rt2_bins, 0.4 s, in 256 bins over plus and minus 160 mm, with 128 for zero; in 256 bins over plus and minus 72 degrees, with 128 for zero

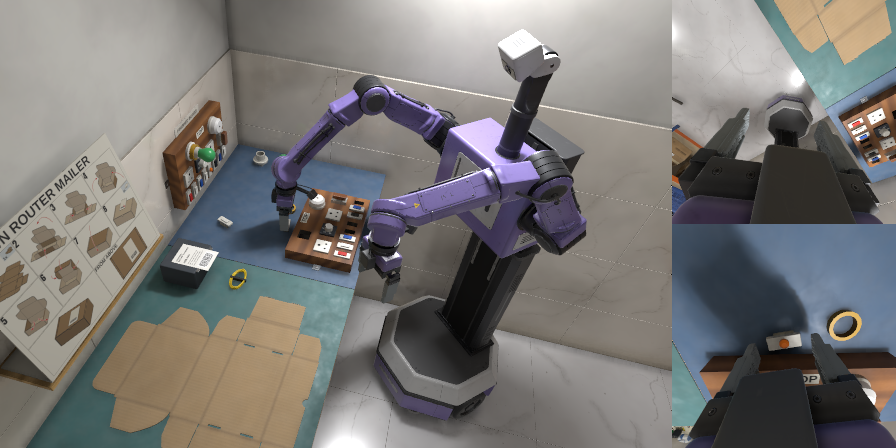R 556 -364 46, 0 0 -100, -55 -84 0, 74. L 554 141 273, 0 0 -100, 0 -100 0, 94. Base. Camera 1050 704 1162, -39 -60 -69, -87 48 7

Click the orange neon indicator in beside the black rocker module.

0 128 128 117 128 128 128 53 128 128 128 128 128 128 0 128 128 128
